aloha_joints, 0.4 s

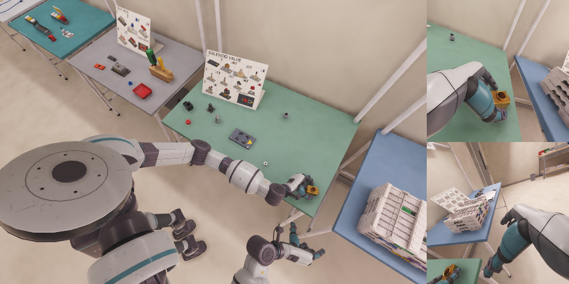R joints 10 52 -9 135 -2 -82 130, 595 -396 1006, 74 19 -64, 25 -97 0, 85, tips 21 -14 152, 21 129 153, 8 55 93. L joints 62 4 -71 78 -13 -67 137, 810 -237 878, 53 -57 -62, -74 -68 -1, 39, tips 22 -17 153, 22 -98 154, 8 -54 93. Torso joints 525. Base. Camera 298 -295 1996, 17 46 -87, 87 -49 -9
[1.075, 0.070, -1.234, 1.358, -0.225, -1.165, 2.396, 0.33, 0.022, -0.017, 0.153, 0.022, -0.098, 0.154, 0.008, -0.054, 0.093, 0.173, 0.913, -0.152, 2.350, -0.042, -1.428, 2.263, 0.72, 0.021, -0.014, 0.152, 0.021, 0.129, 0.153, 0.008, 0.055, 0.093, 0.525, 0.000, 0.000, 0.000]

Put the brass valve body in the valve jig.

[1.075, 0.070, -1.234, 1.359, -0.225, -1.165, 2.396, 0.24, 0.021, -0.024, 0.153, 0.022, -0.091, 0.154, 0.008, -0.054, 0.093, 0.173, 0.913, -0.153, 2.350, -0.042, -1.428, 2.263, 0.72, 0.021, -0.014, 0.152, 0.021, 0.129, 0.153, 0.008, 0.055, 0.093, 0.525, 0.000, 0.000, 0.000]
